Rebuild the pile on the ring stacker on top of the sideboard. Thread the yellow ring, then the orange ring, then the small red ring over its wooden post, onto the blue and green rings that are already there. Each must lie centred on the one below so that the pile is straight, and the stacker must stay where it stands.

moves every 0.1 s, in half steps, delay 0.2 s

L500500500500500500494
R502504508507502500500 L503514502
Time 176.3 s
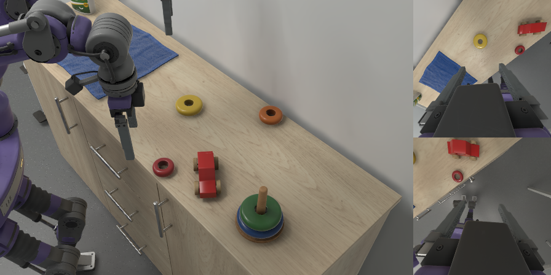C547 R457666402500600500505500400080e356620404 L472656497500600500505500400080e383636494

R504510521517504496500 L506538506
R506520539526506495500 L510566511500500500494
R509526555532506494494 L514588516
R512530564535508493500 L517600518500500500494
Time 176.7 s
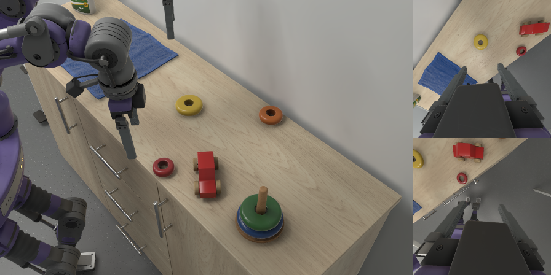C547 R458668405502600509503508400080e355619404 L473662497500600500505500400069e379633494

R513534567536508494500 L519604519
R514534569536508494494 L517604518500500500494
R514534569536508494500 L517604515
R514534569536508494494 L515604514500500500494
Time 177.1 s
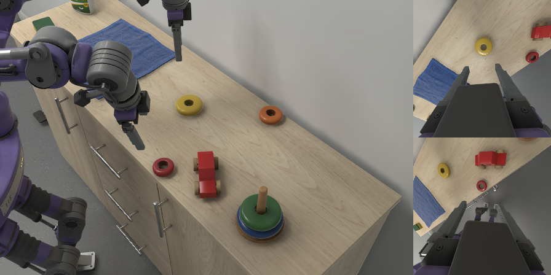C547 R460675419508594534498534406068e352619404 L476685501500600500505500400057e373629495

R514532569535508493500 L513606513
R512532568535508493494 L512602512500500500494
R512532568536508494500 L508594510
R513530567536508494494 L504574505
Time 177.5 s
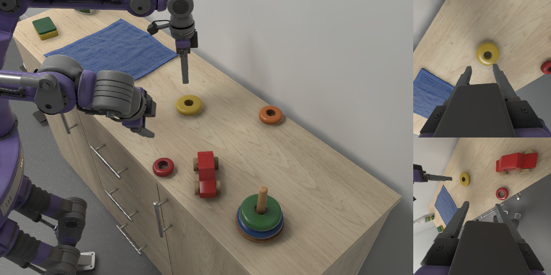C547 R463682435515581557495558419056e351618405 L479708504500600500505500400045e376631496

R513530567535508493500 L502550501
R513530567535508493494 L501526498
R514530565536508494500
R514530565536508494496 L500500500500500500497
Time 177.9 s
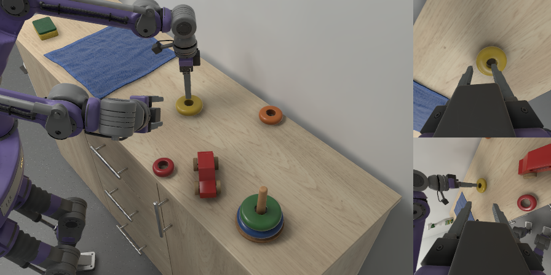C547 R466689450523561576494578438044e353619405 L480723505500600500505500400044e380634496

R514530565535508493500
R514530565535506493500
R513528562535508493500
R511526558534508495500
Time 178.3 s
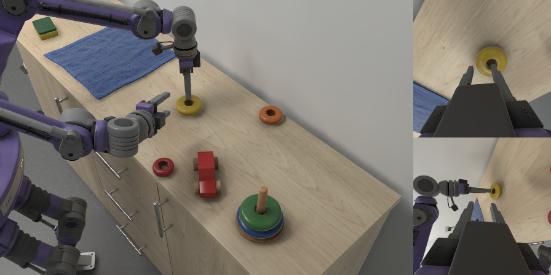C547 R470696465530537588495593463040e361621405 L480723505500600500505500400041e380634496

R510524553534508495500
R510518541532508494500
R507510528528506496500
R504506517518504497500
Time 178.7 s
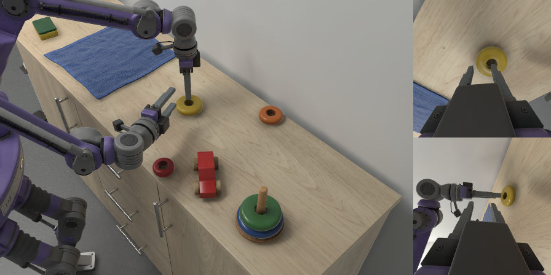C547 R472702478537511592498599489040e374628409 L480723505500600500505500400041e380634496

R501502506508502498500
hold
hold
L500502500
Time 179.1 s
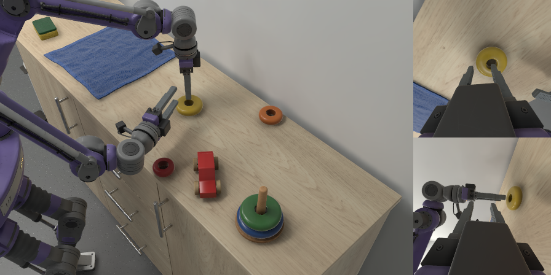C547 R473703480539499592500600501040e382632411 L480723505500600500505500400041e380634496

L502516501
L502530501
L502534501
L500530500
L500520500
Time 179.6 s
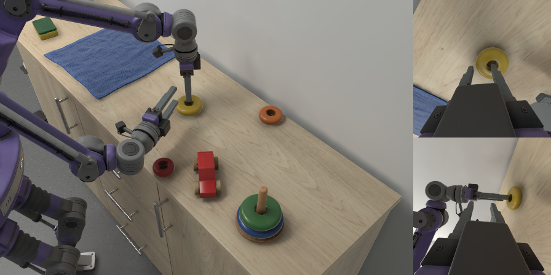C547 R473703480539500592500600500040e382632411 L480727505500600500505500400041e381635497

L500512500
hold
hold
L500500500500500500494
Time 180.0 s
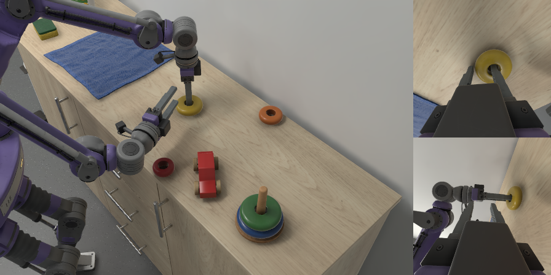C547 R473703480539500592500600500040e382632411 L481731505500600500505500400041e382636497

hold
L500502500500500500494
L500502500500500500494
L500500500500500500494
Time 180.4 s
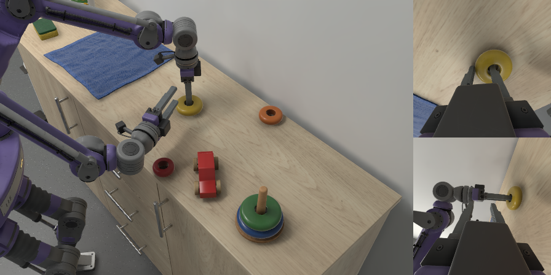C547 R473703480539500592500600500040e382632411 L481732505500600500505500400035e382636497

hold
L500500500500500500494
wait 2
L500482500
L500460500
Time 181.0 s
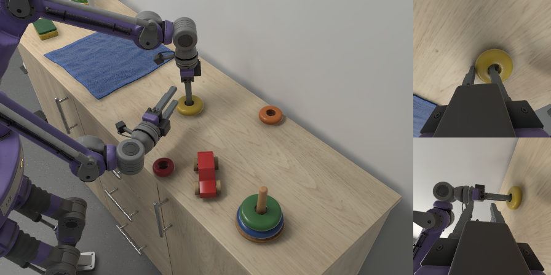C547 R473703480539500592500600500040e382632411 L481732505500600500505500400032e383636497

L498434499
L498416499
L500414500
L500422500
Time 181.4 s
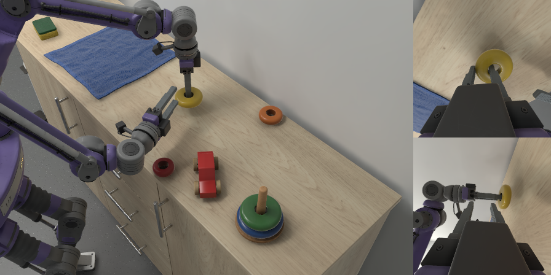C547 R473703480539500592500600500040e382632411 L480721505500600500505500400031e380634497

L500442500
L500464500
L500482500
hold
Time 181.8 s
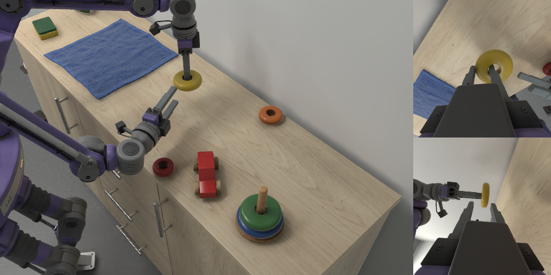C547 R473703480539500592500600500040e382632411 L480706505500600500505500400031e377632496

hold
hold
R509500520
R516500538
R520500548
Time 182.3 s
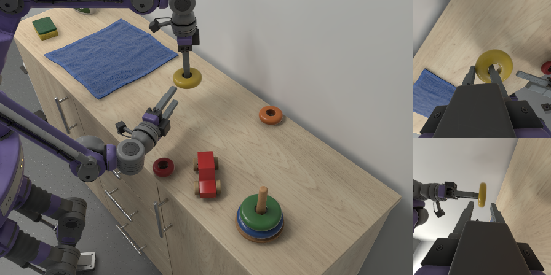C547 R473703480539500592500600500040e382632411 L480704505500600500505500400031e377632496

R521500546
R516498535
R510498522500500500494
R504500512
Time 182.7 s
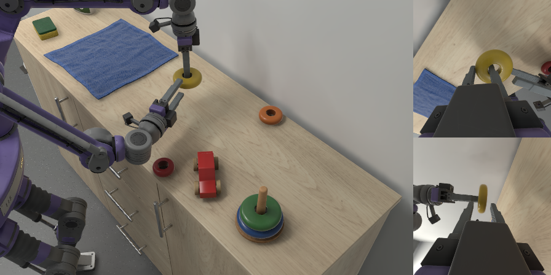C547 R477703490539500592500600500040e384635414 L480704505500600500505500400031e377632496

R502500504500500500494
R500500500500500500494
R500500500500500500494
R500500500500500500494
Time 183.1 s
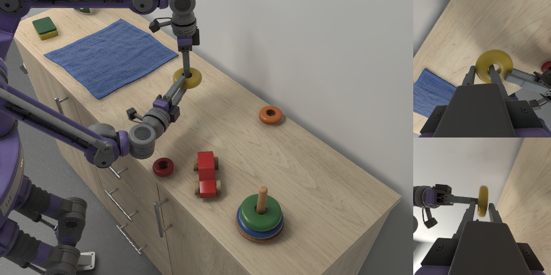C547 R479702493539500592500600500031e385635415 L480704505500600500505500400031e377632496

R500500500500500500494
R500500500500500500494
hold
hold
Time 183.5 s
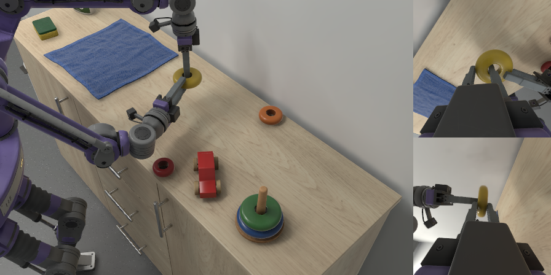C547 R478703493539500592500600500022e385635415 L480704505500600500505500400031e377632496

L500502500500500500511
hold
hold
hold
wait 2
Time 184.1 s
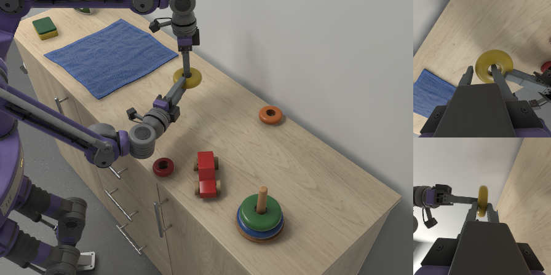C547 R478703493539500592500600500022e385635415 L480705505500600500505500400042e377632496

L500490500
L500474500
L498460511
L496448526
L497448543500500500538
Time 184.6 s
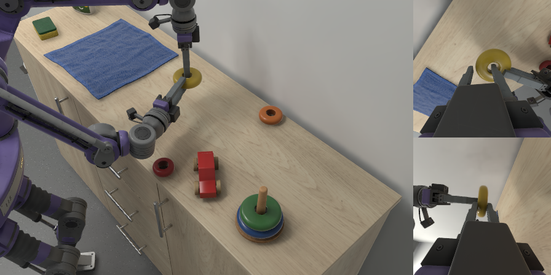C547 R478703493539500592500600500022e385635415 L480701506500600500505500400042e377632496

L498460557
R505498489 L497474555
R514492469500502500500 L497482543
R525484445500504500500 L499490525
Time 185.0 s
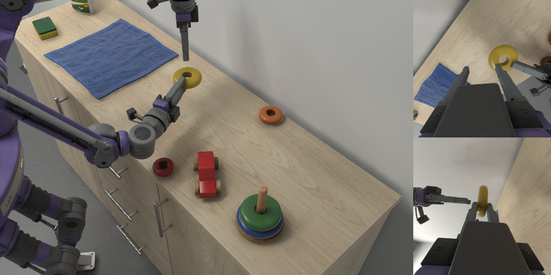C547 R479703493539500592500600500022e385635415 L480691516500600500505500400070e377632499

R533478424500506500500 L499496509
R538476411500508500500
R540476407500510500500
R541476406500510500500
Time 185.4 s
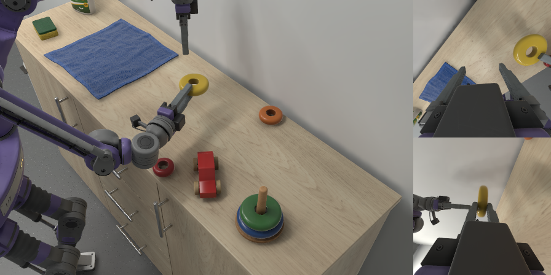C547 R485699479542500591500600500022e384634411 L479689520500600500505500400080e378633501

R541476406500510500500
R543478404500512500500
R543482404500512500500
R541486406499512502500
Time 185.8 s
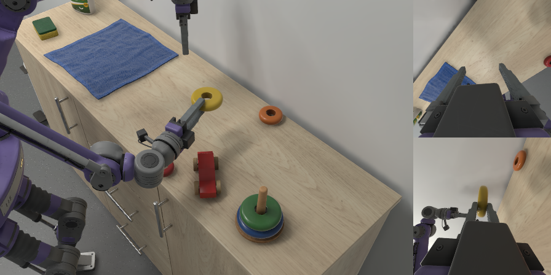C547 R494694458549501587500600499022e383633405 L479689520500600500505500400080e378633501

R543488404499512502500
R543492404500512500500
R543496404500510500500
R544498402500510500500
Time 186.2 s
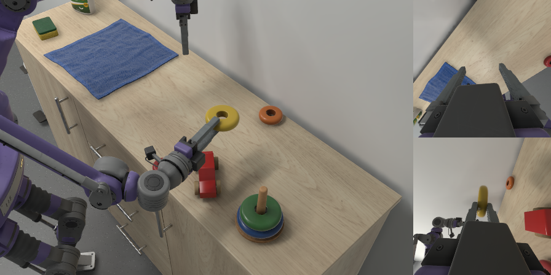C547 R503691436557502582498600498022e384633399 L479689520500600500505500400080e378633501

R544502402500512500500
R541504403500512500500
R541504403499512502500
R540504407499510502500
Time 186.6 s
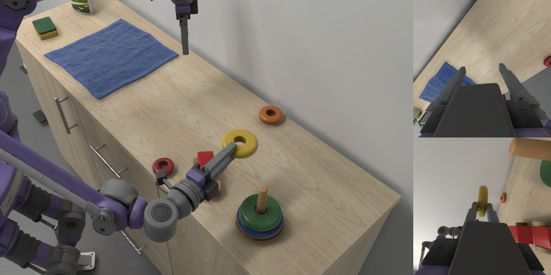C547 R513691415563502578498600498022e388638393 L479689520500600500505500400080e378633501

R539504414500506500500
R531504430500504500500
R520504452
R511502474
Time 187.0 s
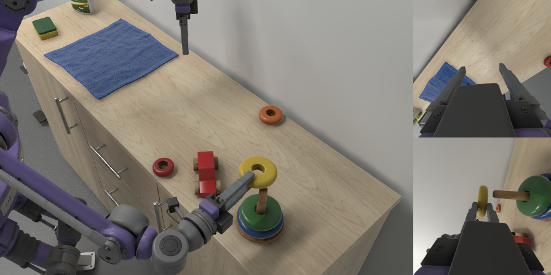C547 R521692395567503574497600498022e393644385 L479689520500600500505500400080e378633501

hold
R500500500
hold
hold
R499510502 L520506491502498497500
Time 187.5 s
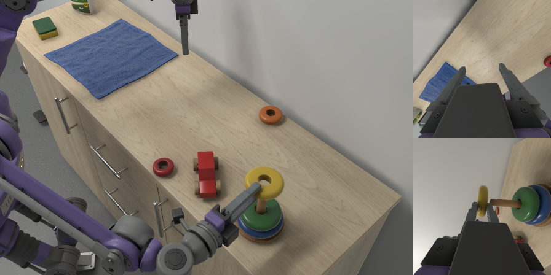C547 R523692390568504573497600498022e395648382 L479689520500600500505500400080e378633501

R499522502 L540514480502496492500
R502532501 L563520466503494483500
R502536501 L580524458506490475500
R500544500495500504500 L587526455507488469500
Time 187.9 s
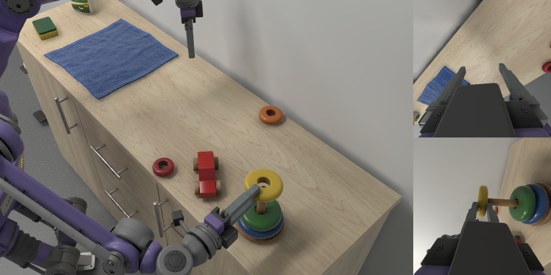C547 R523695390568503573497600498022e396649382 L485691517505600501507501400080e380635500

R500554500490500508500 L588526456508488468500
R500552500489500510500 L588526456507488466500
R502546501489500510500 L589526454507488466500
R500530500489500510500 L589524454508486468500
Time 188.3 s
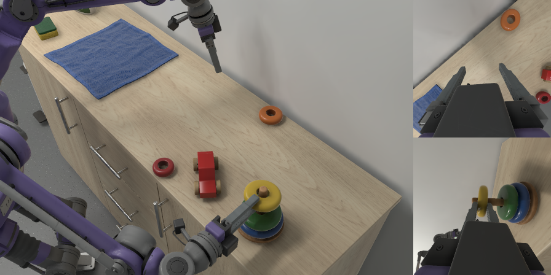C547 R523706390568509573493600494022e398652381 L505697507526596508517504401080e384638496

R500514500490500508500 L588524456508486468500
L587528457507488466500
L584534458508488465500
L579542459507488466500
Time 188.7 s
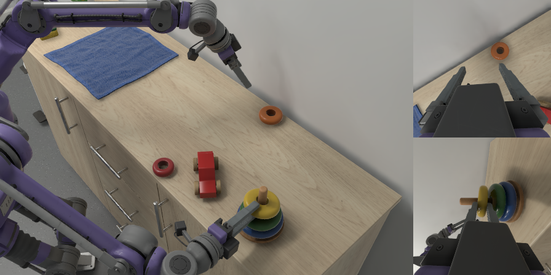C547 R523711390567519572487598486022e398652381 L525702497548586517528504404080e390643491

L571550464507488469500
R500500500 L553558474506490475500
L535560482504494482500
L517548492
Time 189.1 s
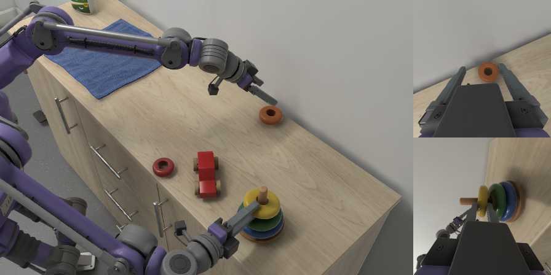C547 R523711390567519572487598486022e398652382 L541713489565571526537501407080e397653486

L504534498
L500518500
hold
hold
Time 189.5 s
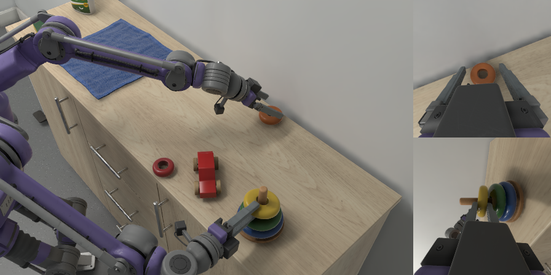C547 R523711390567519572487598486022e398652381 L545722487569567529538500408080e401658484

hold
R500500500500500500510
R500500500500500500507
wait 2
R497500498 L502506501
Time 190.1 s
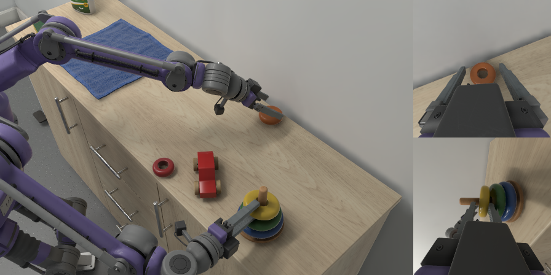C547 R523711390567519572487598486032e398652381 L545722487569567529538500408080e401658484

R491500492 L502520501
R490500487 L501530503
R488500485 L500532500
R487500487 L500526500
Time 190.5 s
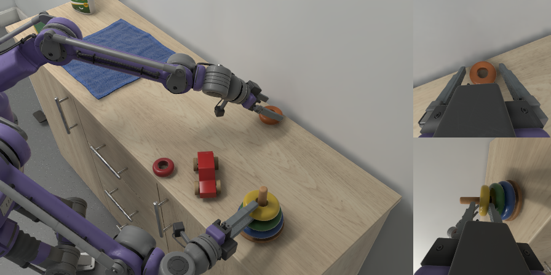C547 R522711389567519572487598486030e398652381 L545725487569567529538500408080e402659484

R488500488 L500514500
R492500490 L500506500
R496500495
hold
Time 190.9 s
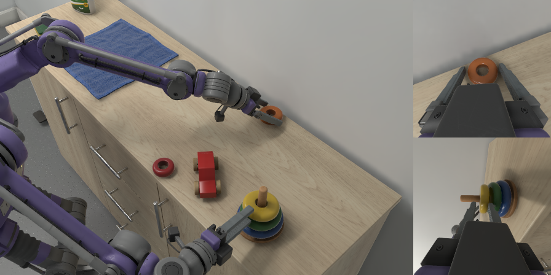C547 R520711386567519572487598486029e397651380 L545730487569567529538500408080e402661484

L500500500500498500494
L500502500
L498502499500500500494
L500502500500500500494
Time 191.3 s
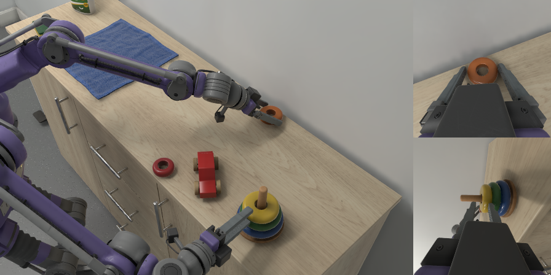C547 R519711386567519572487598486029e397651380 L545730487568567529539500408074e403661483

L500500500
R500500500 L500500500500500500494
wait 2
R490492489 L499482490
R479482477 L496462476
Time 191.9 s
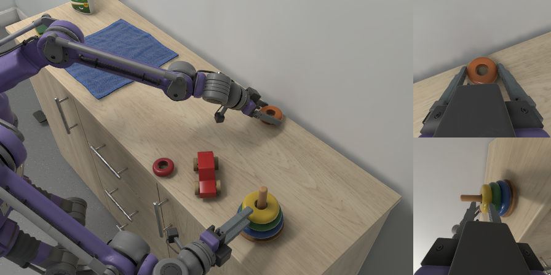C547 R519711386567519572487598486029e397651380 L545730487568567529539500408073e403661483

R468466464 L491442457500504500500
R461454457500500500540 L489428442500510500500
R463446461500500500540 L489428425500518500500
R469444467500500500540 L489436415501524498500
